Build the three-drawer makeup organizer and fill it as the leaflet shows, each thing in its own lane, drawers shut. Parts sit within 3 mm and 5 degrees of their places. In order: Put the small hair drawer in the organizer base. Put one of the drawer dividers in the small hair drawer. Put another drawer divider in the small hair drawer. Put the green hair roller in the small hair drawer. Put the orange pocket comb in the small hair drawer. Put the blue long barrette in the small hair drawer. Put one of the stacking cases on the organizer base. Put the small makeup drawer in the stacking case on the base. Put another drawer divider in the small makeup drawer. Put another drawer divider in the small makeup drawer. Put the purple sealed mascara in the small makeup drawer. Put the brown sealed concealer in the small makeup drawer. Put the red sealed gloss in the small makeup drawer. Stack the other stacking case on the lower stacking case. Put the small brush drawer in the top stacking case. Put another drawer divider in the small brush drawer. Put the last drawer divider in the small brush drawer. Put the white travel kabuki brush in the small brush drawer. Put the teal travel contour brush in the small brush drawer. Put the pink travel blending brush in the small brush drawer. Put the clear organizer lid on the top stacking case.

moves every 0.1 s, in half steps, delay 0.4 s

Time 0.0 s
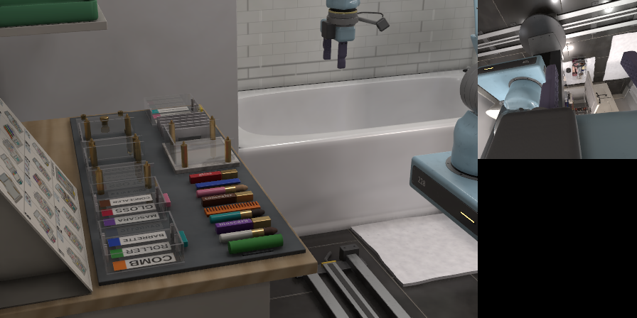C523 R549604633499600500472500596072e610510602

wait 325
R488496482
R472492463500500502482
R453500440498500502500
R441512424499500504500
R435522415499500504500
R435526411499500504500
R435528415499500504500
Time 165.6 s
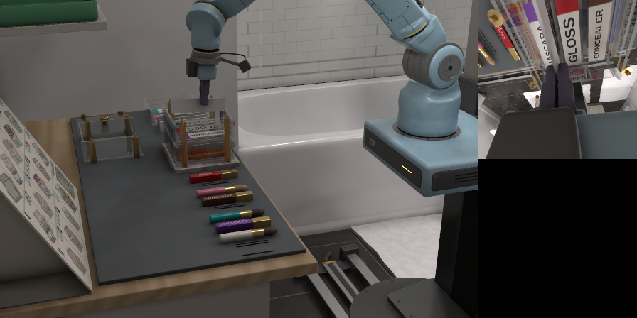C523 R470625636491600499472498596001e545536635

hold
hold
hold
hold
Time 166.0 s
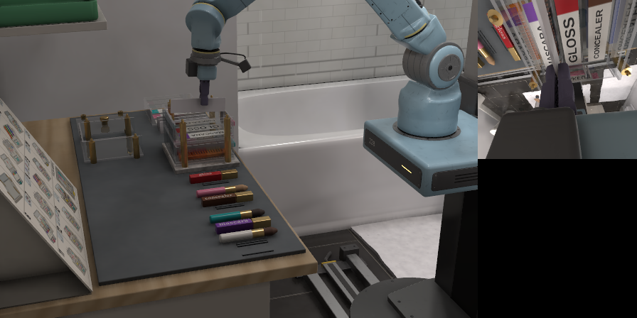C523 R470625636491600499472498596001e545536635

hold
hold
hold
hold
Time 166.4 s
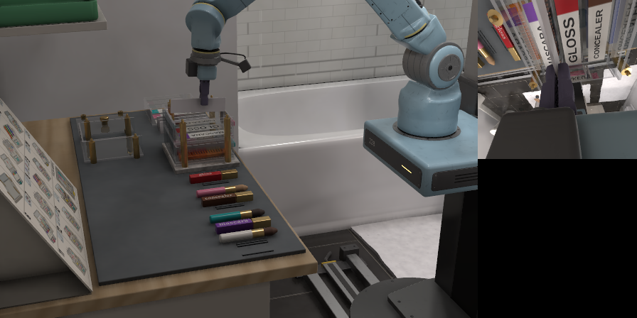C523 R470625636491600499472498596001e545536635

hold
hold
R502508502500502500500
R505516503
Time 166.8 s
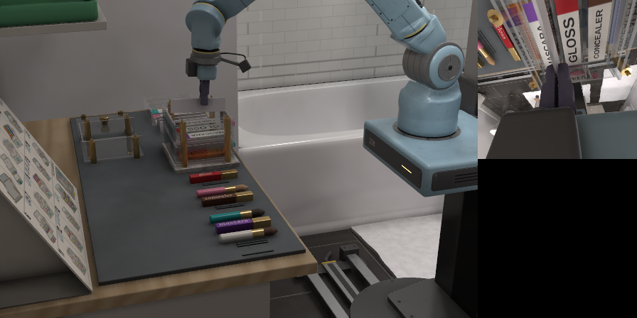C523 R470625636491600499472498596001e545536635

R507518503
R509516502500500498500
R506516501499500496500
R502518500501500494500
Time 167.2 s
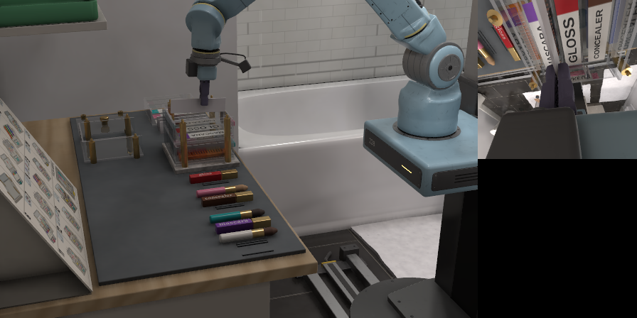C523 R470626636491600499473498596001e545536635

R498518500502500491500
R498516498502500491500
R498520498
R495526497502500498500
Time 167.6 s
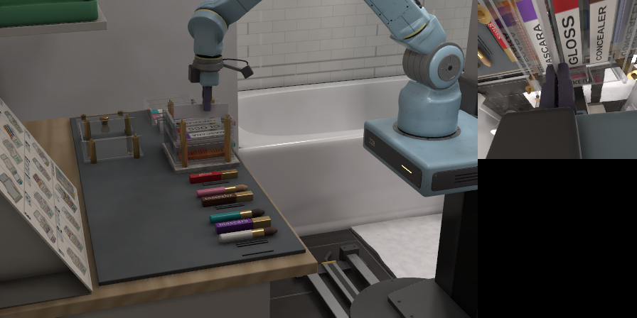C523 R471630637493600499473499596001e544536635

R496522499e489516488
R498516498
R500508500
hold
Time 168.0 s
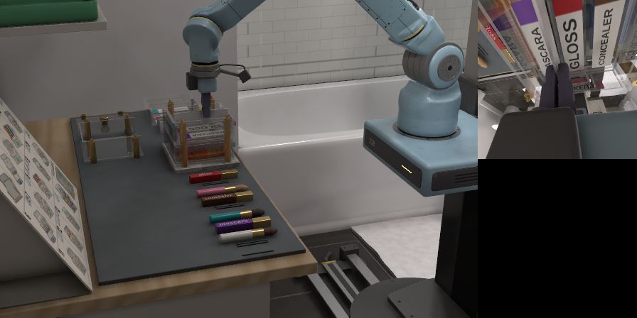C523 R471634636498600500473499596001e540540634

hold
hold
hold
R500500500500500500510
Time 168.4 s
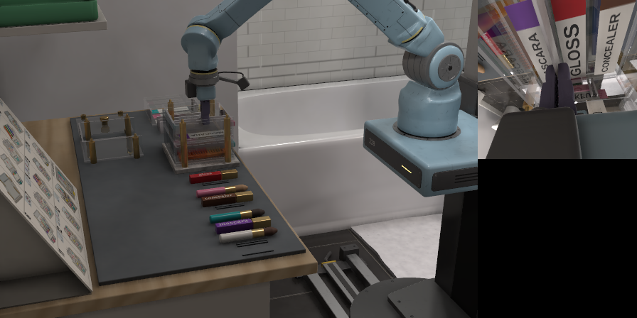C523 R470637636498600501473499596001e539542632

R500500500500500500503
hold
hold
R500500500
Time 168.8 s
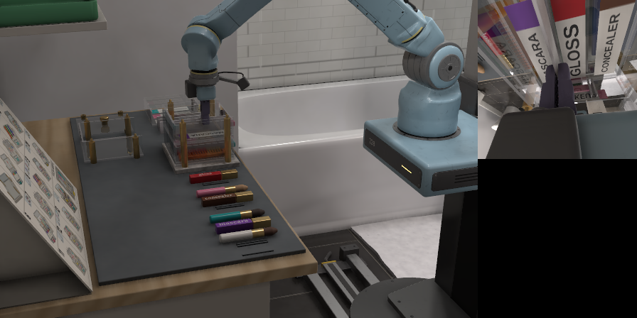C523 R470637636498600501473499596001e539542632

hold
hold
hold
hold
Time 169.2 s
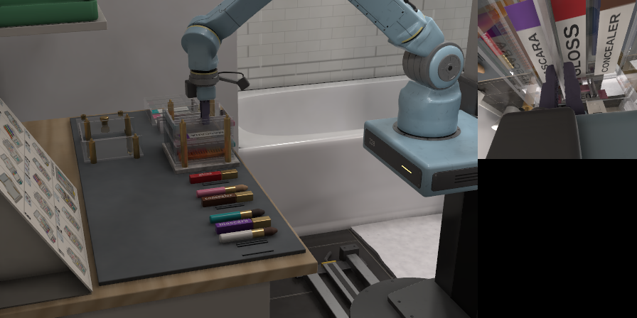C523 R470637636498600501473499596008e539542632

hold
hold
hold
hold
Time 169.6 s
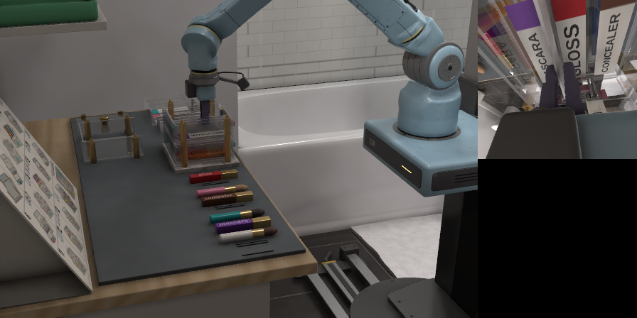C523 R470637636498600501473499596008e539542632

hold
hold
hold
R500480498
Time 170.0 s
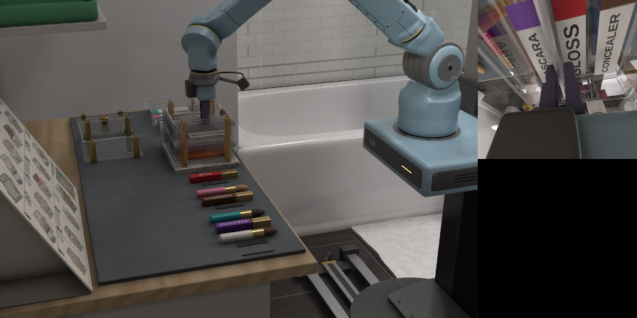C523 R470637636498600501473499596008e539542632

R500460500
R499448513
R496450531
R490462561
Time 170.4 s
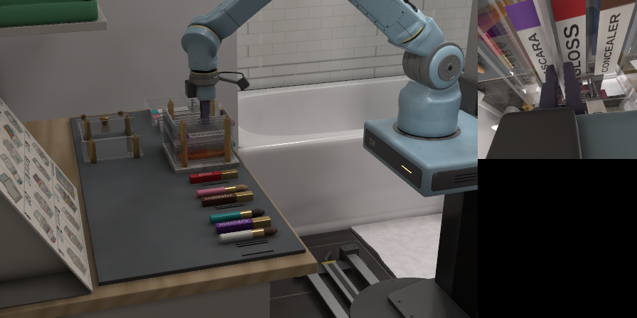C523 R470637636498600501473499596008e539542632

R485480587
R482500600
R484512599
R483522597
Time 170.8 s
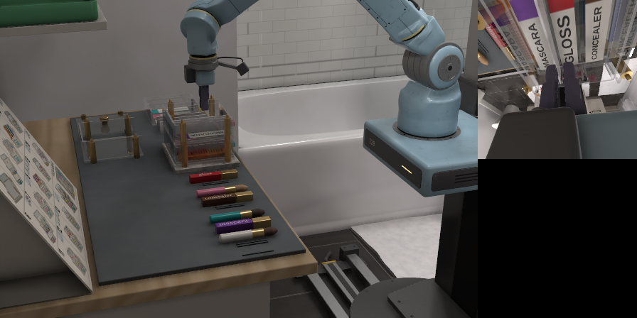C523 R470628639498600501473499596008e542538635

R483532595
R486544589
R486554582
R488568570
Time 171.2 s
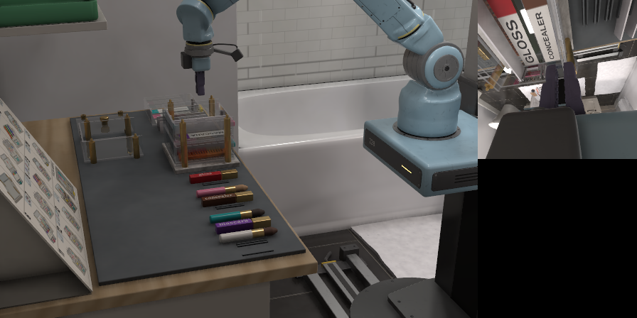C523 R467626659499600501473499596008e538539645

R492572551e464544526
R495560527
R498542511500502500500
R500520502
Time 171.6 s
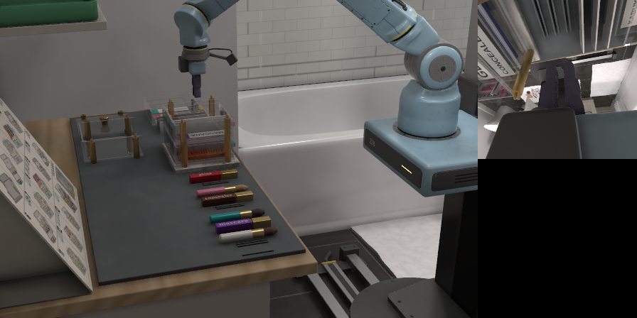C523 R463635679499600501473499596008e531545656

R500506500500500500500
hold
hold
hold
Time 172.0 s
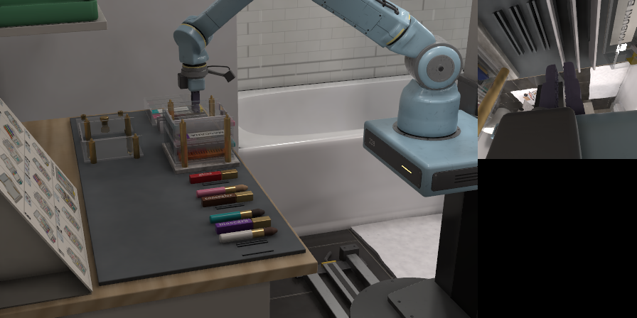C523 R462648686499600501473499596008e525553660

hold
hold
hold
hold
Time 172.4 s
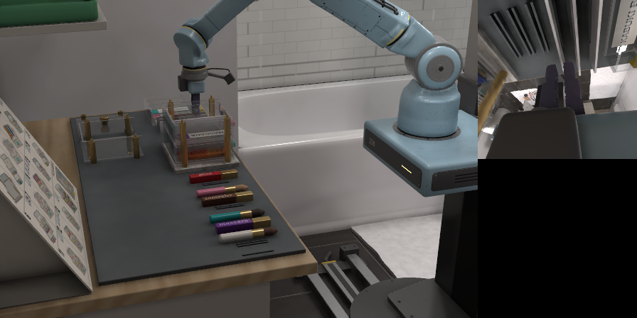C523 R462649686499600501473499596008e525553660

hold
hold
hold
hold
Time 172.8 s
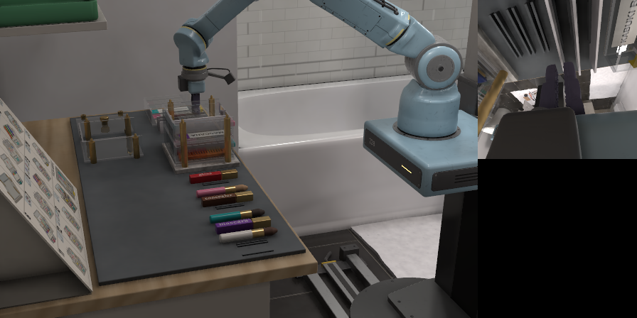C523 R462649686499600501473499596008e525553660

hold
hold
R487504499
R474510495
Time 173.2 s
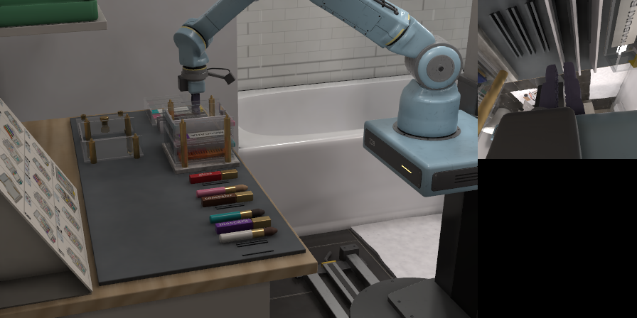C523 R462649686499600501473499596008e525553660

R474522495
R483528497
R492528502
R496520503
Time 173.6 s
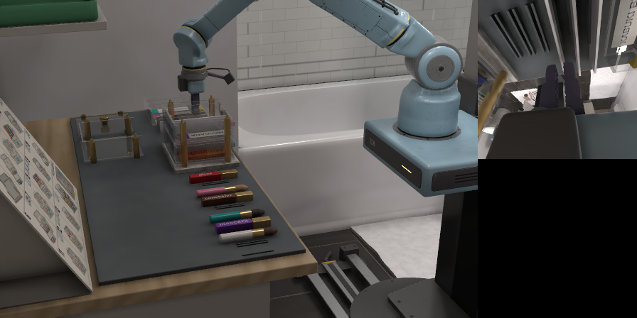C523 R461649686499600501473499596008e524554660

R498512502
hold
hold
R500498498500500500492
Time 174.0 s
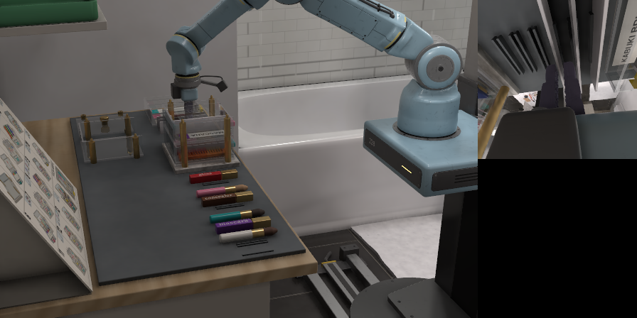C523 R457654685499600501473499596008e521560661

hold
R500500500
hold
hold
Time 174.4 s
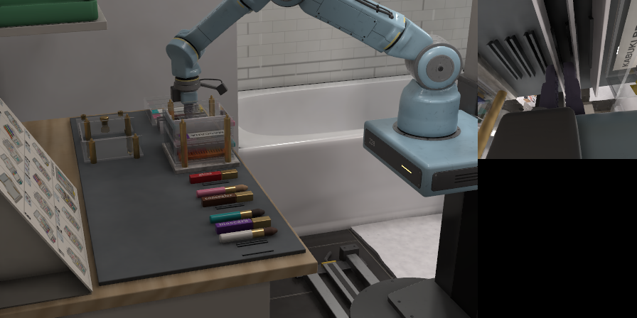C523 R457656686499600501473499596008e520561661

hold
hold
hold
hold
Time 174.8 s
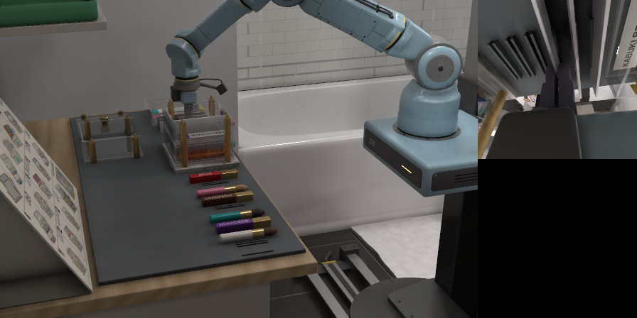C523 R457656686499600501473499596001e520561661

hold
hold
hold
hold
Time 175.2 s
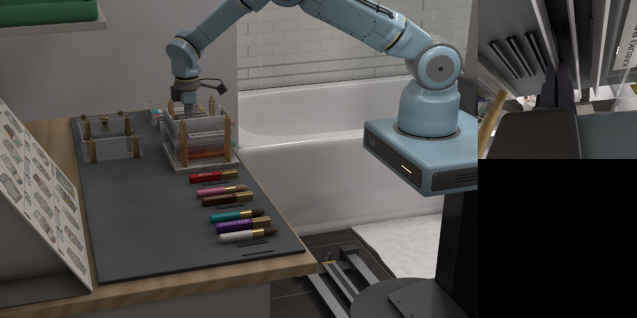C523 R457656686499600501473499596001e520561661

hold
hold
R500478500
R502450498
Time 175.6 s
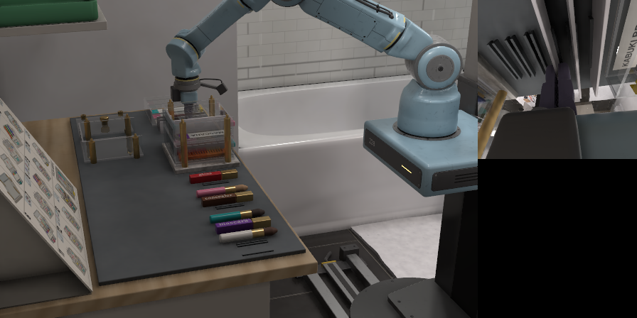C523 R457656686499600501473499596001e520560661

R504420489
R506406478
R510404459500500502500
R514410440499498504500
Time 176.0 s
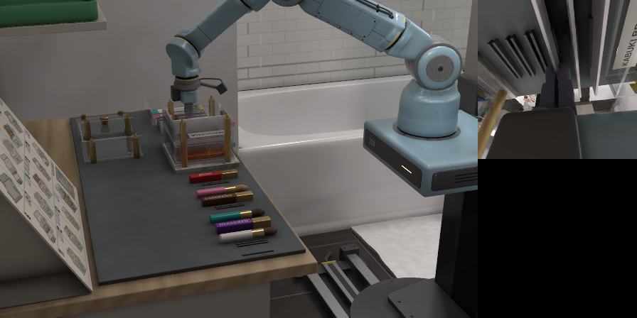C523 R457654686499600501473499596001e521560661

R518422427
R519432416498500502500
R523446405499500504500e546460446
R525464403499500504500
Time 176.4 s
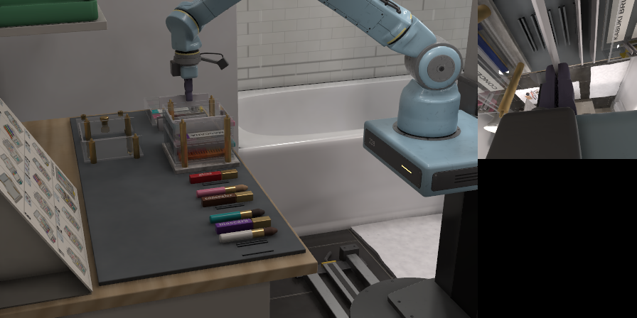C523 R458635680498600501474499596001e528549658

R521492412499500504500
R518518429
R511536457
R505538483
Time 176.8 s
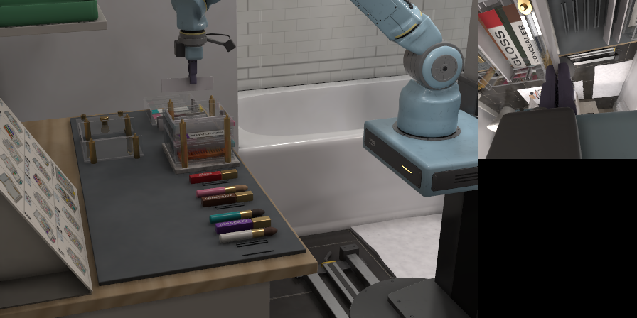C523 R463620662495600500473499596001e538538648

R500524498
R500508500
hold
hold
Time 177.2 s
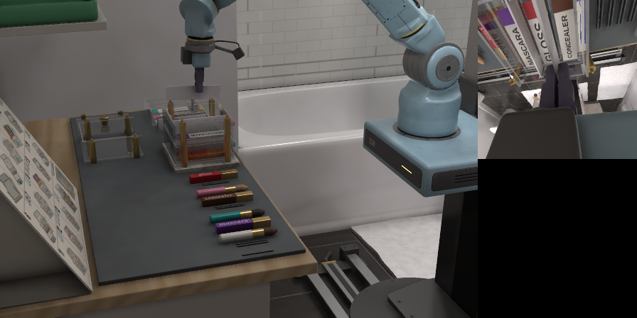C523 R467622647493600499473499596001e542536640

hold
hold
hold
hold
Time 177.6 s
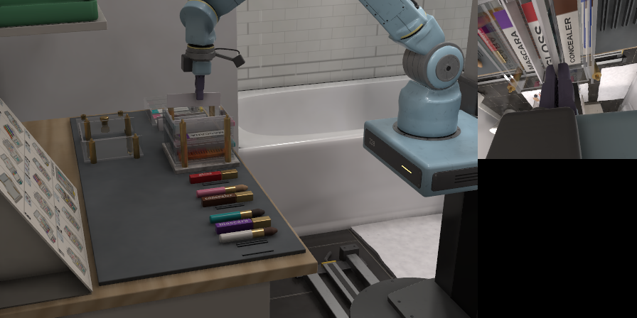C523 R467625647493600499473499596001e541537640

hold
hold
hold
hold
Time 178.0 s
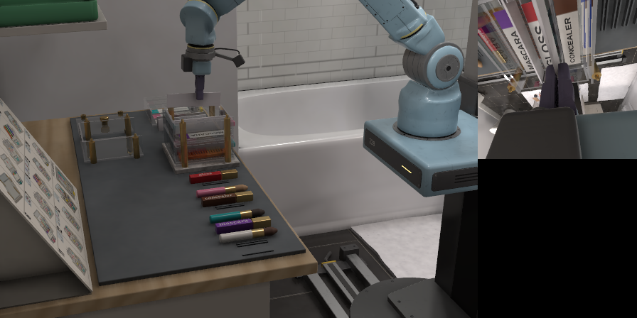C523 R467625647493600499473499596001e541537640

hold
hold
hold
hold
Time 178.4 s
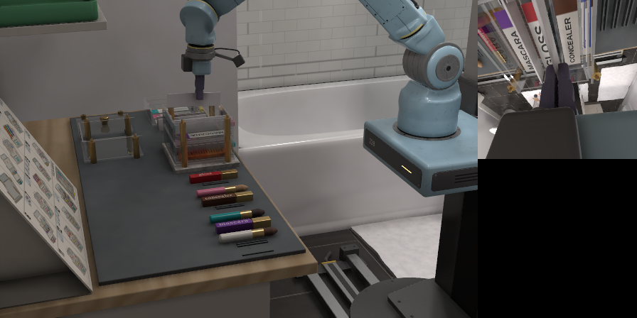C523 R467625647493600499473499596001e541537640

hold
hold
hold
hold
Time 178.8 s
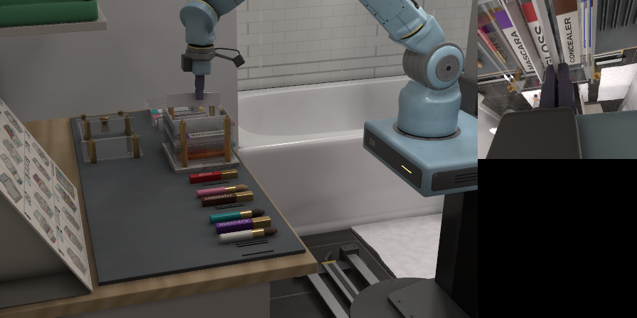C523 R467625647493600499473499596001e541537640

hold
hold
hold
hold
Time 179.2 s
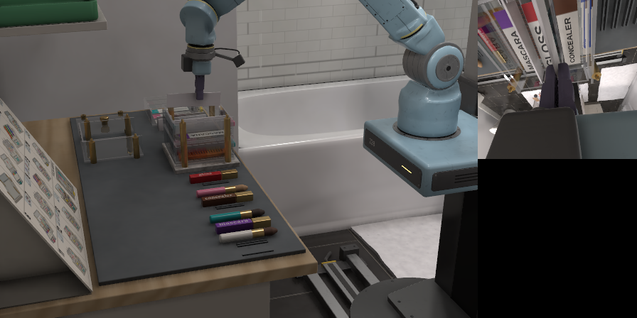C523 R467625647493600499473499596001e541537640

hold
hold
hold
R504508499500500502500
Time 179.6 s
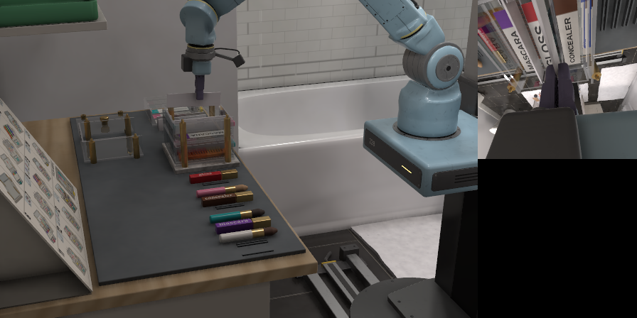C523 R467625647493600499473499596001e541537640

R506516501500502502500
R508518500
R509518502
R506516501499500496500
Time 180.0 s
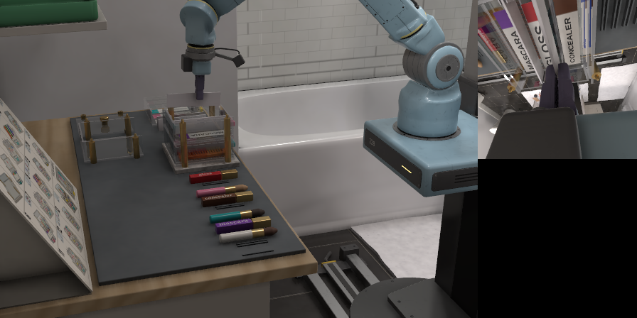C523 R467625647493600499473499596001e541537640

R502516502501500494500
R498516500502500491500
R498516498502500491500
R496522499
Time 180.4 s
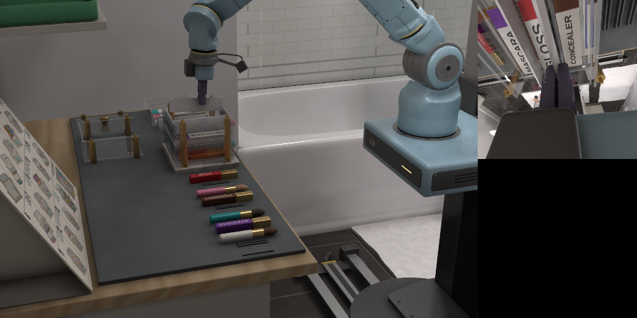C523 R468629647492600499474499597001e541537639

R494526499502500498500
R496522499
R498516498
hold
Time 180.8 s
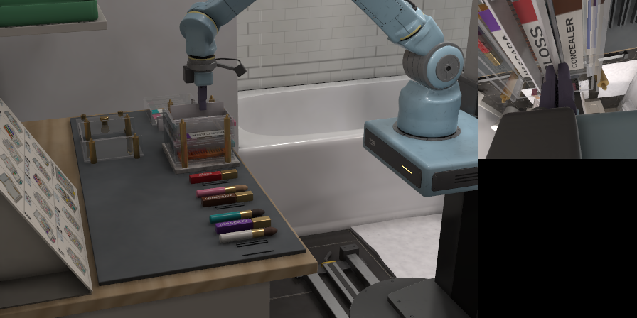C523 R468632647498600500474499597001e538540639

hold
hold
hold
R500500500500500500510
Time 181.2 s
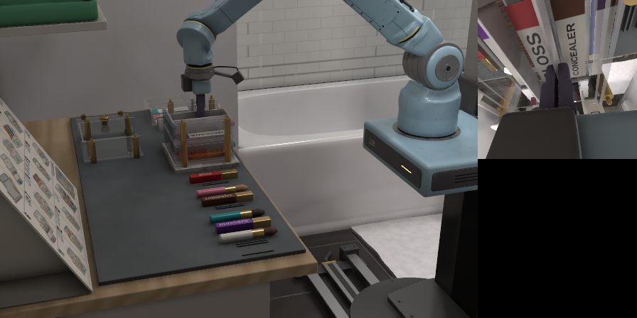C523 R467637647499600501474499597001e536543638

R500500500500500500503
hold
hold
hold
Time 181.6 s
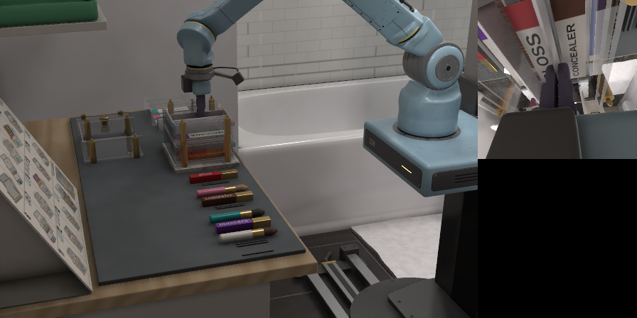C523 R467637647499600501474499597001e536543638

hold
hold
hold
hold
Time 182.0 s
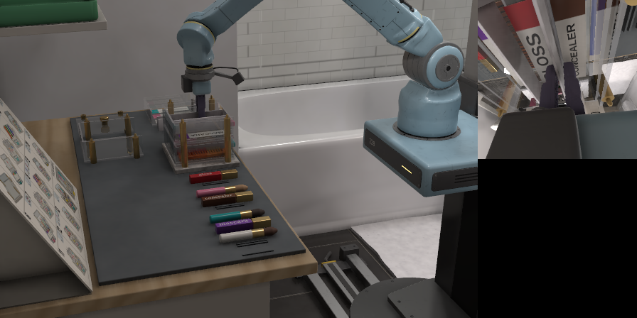C523 R467637647499600501474499597008e536543638

hold
hold
hold
hold
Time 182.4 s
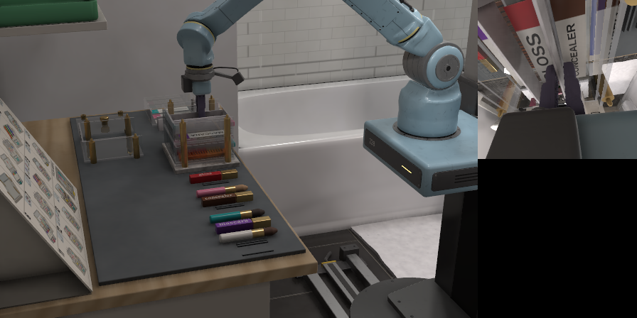C523 R467637647499600501474499597008e536543638

hold
hold
hold
hold
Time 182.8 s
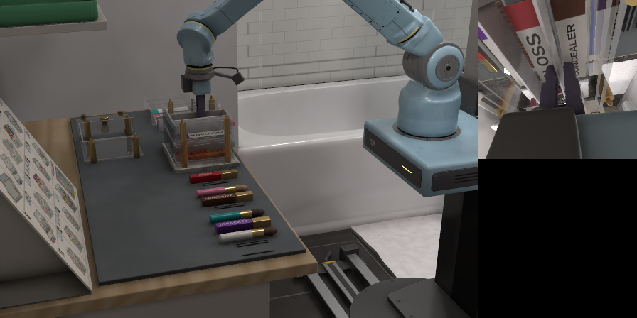C523 R467637647499600501474499597008e536543638

hold
hold
hold
hold
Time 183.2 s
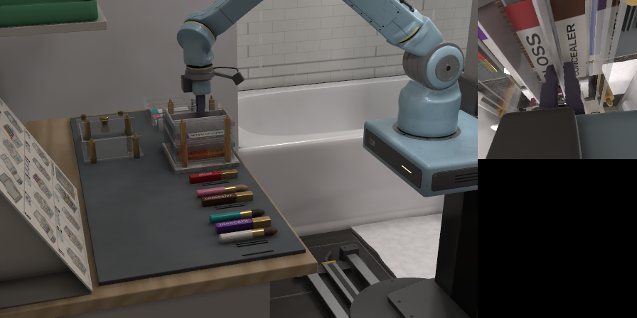C523 R467637647499600501474499597008e536543638

hold
hold
hold
hold
